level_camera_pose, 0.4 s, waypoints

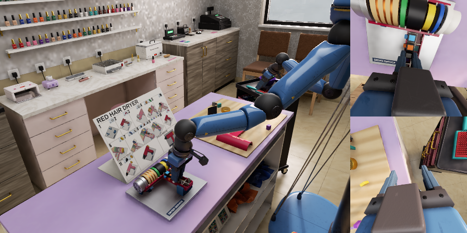R 537 611 1581, -36 87 35, 70 0 72, 68. L -18 652 768, -16 98 12, 63 0 78, 19. Base. Camera 730, -2 46 89, 100 4 0
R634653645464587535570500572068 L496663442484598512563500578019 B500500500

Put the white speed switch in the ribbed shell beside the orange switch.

R634653645464587534570500572068 L496663442484598513563499578034
